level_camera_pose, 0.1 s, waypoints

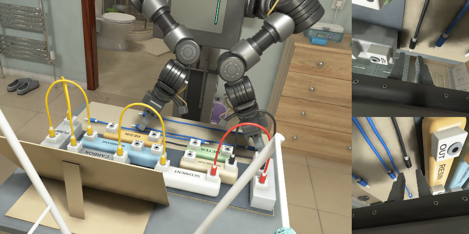R -57 583 877, -42 91 2, -21 -7 -98, 24. L 320 583 791, 48 87 -11, 22 0 98, 24. Base. Camera 648, 5 53 85, 100 -9 0
R486646469458591502479493402024 L580646448548587489522500598024 B500500500

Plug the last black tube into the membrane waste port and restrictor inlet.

R485652469459591502479493402024 L580652448548587489522500598024
